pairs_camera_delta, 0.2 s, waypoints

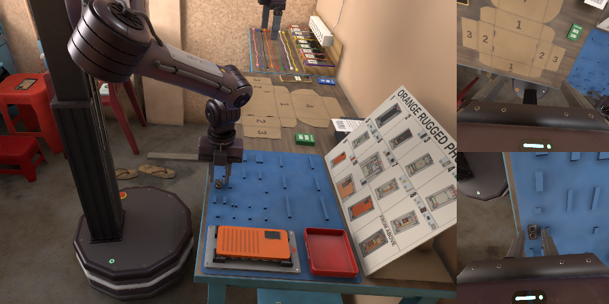R -25 70 866, -6 80 60, 100 6 1, 31. L 131 -393 1025, -6 80 60, 16 60 -78, 110. Base. Camera 607, 6 -80 -60

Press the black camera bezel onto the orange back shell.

R: position x=+0 y=+2 z=+1 rotation rx=+0.0 ry=+0.2 rz=+0.1 | L: position x=+0 y=+0 z=+0 rotation rx=-0.1 ry=+0.0 rz=+0.0 | base forward=+0 left=+0 turn_left=+0.0
